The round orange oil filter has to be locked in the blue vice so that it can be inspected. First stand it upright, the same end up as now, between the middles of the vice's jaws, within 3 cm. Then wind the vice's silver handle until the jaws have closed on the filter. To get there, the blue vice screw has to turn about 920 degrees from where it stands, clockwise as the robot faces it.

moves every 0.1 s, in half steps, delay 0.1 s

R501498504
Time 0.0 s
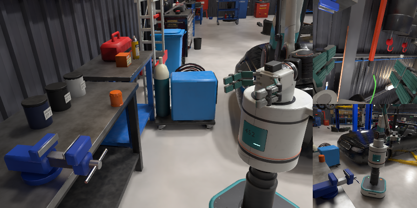C526 R554570407409516461539496408120e625472495

R487502506495504497500
R467510510490512489500
R444518516485520482500
R423526523478526475500
R406532532471532472500
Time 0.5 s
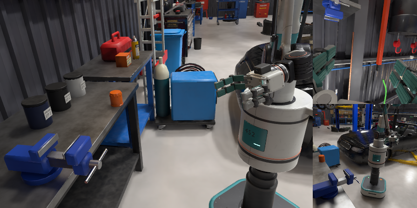C526 R544573409407522469528484405120e624472492

R399534539467538473500
R400536545465540473500
R401536551465540473500
R404534557466540477500
R407534562464540480500
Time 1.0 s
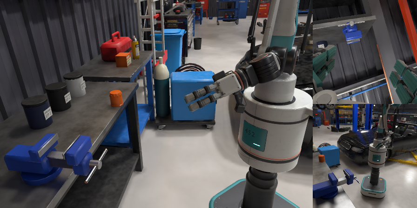C526 R516584420408539492487452413120e615474485

R410534566464540480500
R413534571464542482500
R415532575463542486500
R418530579463542488500
R421530582463542488500
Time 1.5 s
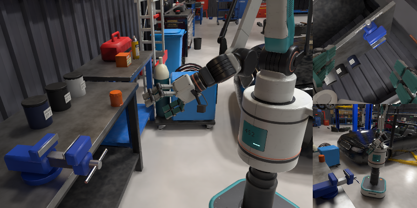C526 R491594439417554510449432448120e603477482

R425530586464542490500
R428528589466542490500
R432528592466542491500
R437526596464542494500
R440524599465542496500
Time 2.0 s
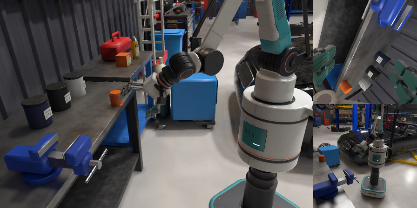C526 R471603463429567520431428498120e589481484

R444524601467542497500
R448524602467540497500
R452522603467540499500
R455520607470542501500
R461520608470542501500
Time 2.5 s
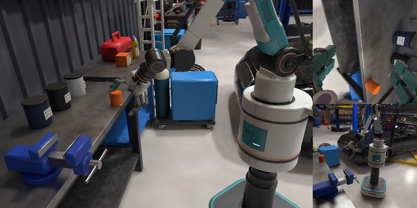C526 R455610491439576522439437547120e577485493

R466518609468540501500
R468516611470540503500
R472516610472540503500
R478516611470540505500
R482512612470540505500
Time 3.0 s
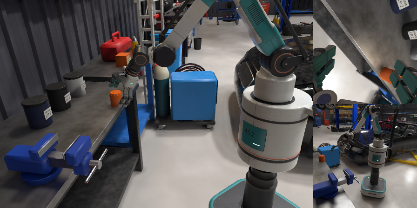C526 R445617522446582521466457583120e568490504

R487510614473538507500
R491512615475538506500
R497510614475538506500
R499508614475536506500
R504508611475536508500
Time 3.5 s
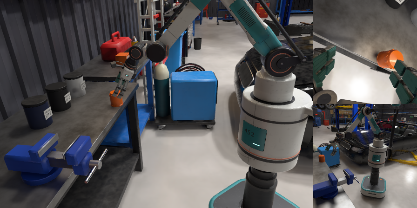C526 R442621554449584517502481598120e562496519

R507508602477532508500
R508504582483526507500
R508500560488520504500
R506498534494512503500
R504496512
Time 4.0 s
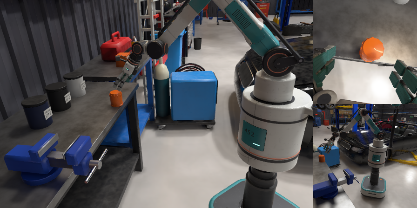C526 R443623577448584515528500596120e561500531

R504496501500500500500
hold
hold
R497506507
R491518518500502500500
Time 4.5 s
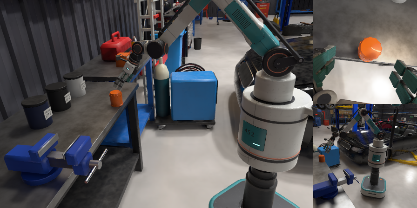C526 R443623578448584515528500596120e561500532

R482534525
R474548527502504502489
R469554521
R468554514500502500482
R473546509
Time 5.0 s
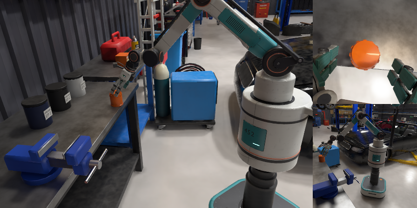C526 R436636584448584517531500595107e553510536

R479534506
R488518504
hold
hold
R504496499500500500460
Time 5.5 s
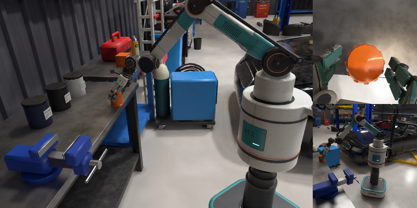C526 R431643586449584517531500595102e547519539

R502498500500500500460
R502498500500500500460
R502496500500498500460
R502496500500498500460
R502496500500500502490
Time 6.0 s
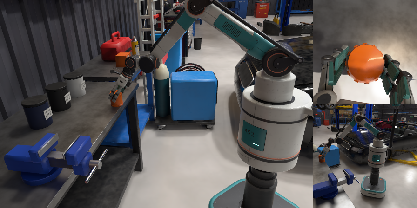C526 R431643586449584517530500595077e547519539

R502496500500500502490
R502496500500500500490
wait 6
R504494499
R504492499
hold
hold
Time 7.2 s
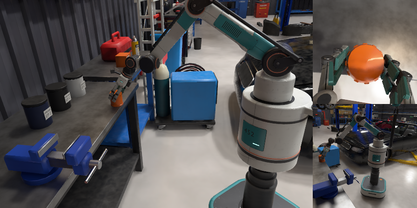C526 R431643586448584517530500595077e547519539

hold
R501482480
R497470458500498500500
R493458434502496500500
R488452419500494502500
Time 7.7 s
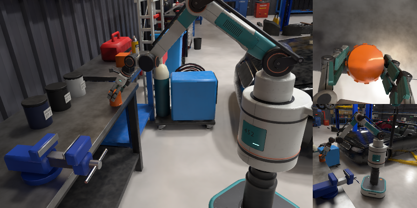C526 R431639580448584516529500596077e548516536

R487450409500494502500
R486452405500494502500
R486456403500492502500
R486458403498492502500
R486458403498494502500
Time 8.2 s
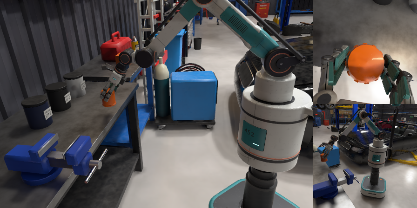C526 R426627554447584513523499597077e551507524

R488458403500494500500
R487462401500494500500
R485462401500494502500
R485462401500492502500
R485464401498492502500
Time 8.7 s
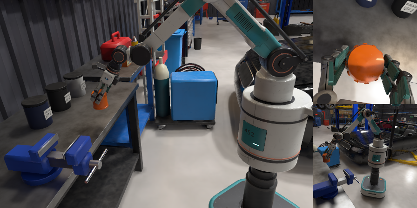C526 R421618526446583511518499598077e554502512

R485464401498494502500
R487466401500494502500
R487466401500494502500
R485466399500494502500
R487468399500492500500
